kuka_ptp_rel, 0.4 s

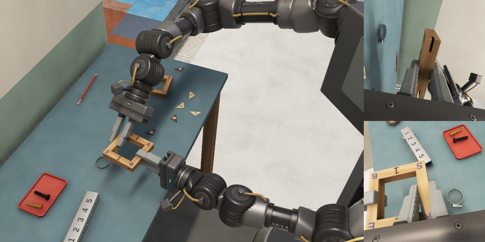R joints 61 52 -61 90 -46 -11 -104, 678 -307 137, 61 43 -67, 58 -81 1, 16. L joints 34 -13 -43 61 -12 -2 -75, 634 -233 125, 58 -81 0, 0 0 100, 19. Torso joints 759. Camera 814 457 1014, -27 -63 -73, -92 39 1

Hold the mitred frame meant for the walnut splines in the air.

R: PTP_REL {A1 -0.03, A2 -0.03, A3 -0.04, A4 -0.16, A5 0.07, A6 0.08, A7 -0.18}
R: GRIP(45.5)
L: GRIP(0.0)
